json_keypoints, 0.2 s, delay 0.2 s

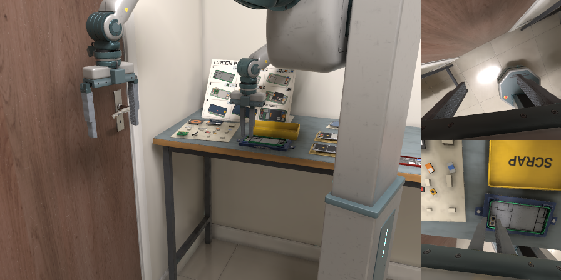R 436 -286 42, 0 0 -100, -96 -28 0, 21. L 464 319 218, 0 0 -100, 0 -100 0, 128. Base. Camera -365 922 534, 60 -73 -34, -77 -63 0
{"right": {"points": [436.8, -286.4, 162.5, 456.0, -280.5, 42.4, 416.9, -292.1, 42.5]}, "left": {"points": [464.8, 318.4, 337.6, 464.4, 244.6, 217.5, 464.4, 392.6, 217.7]}, "base": [0.0, 0.0, 0.000]}

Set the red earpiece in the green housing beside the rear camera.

{"right": {"points": [505.5, -285.4, 180.6, 525.0, -290.0, 60.6, 485.2, -281.3, 60.7]}, "left": {"points": [464.6, 318.6, 337.6, 464.3, 244.7, 217.6, 464.3, 392.7, 217.7]}}
